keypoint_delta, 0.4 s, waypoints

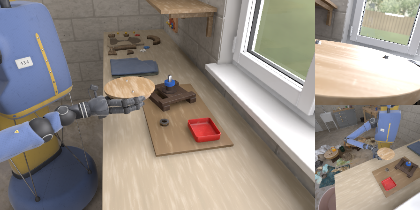R -96 452 828, 91 -6 40, 39 -16 -91, 110, tips 0 -69 176, 15 76 178, -15 52 178. Base. Camera 1362, 0 51 86, 100 1 0

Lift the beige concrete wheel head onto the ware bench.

R437558435520498474493505495t500508501i500489502m500499500 B500500500
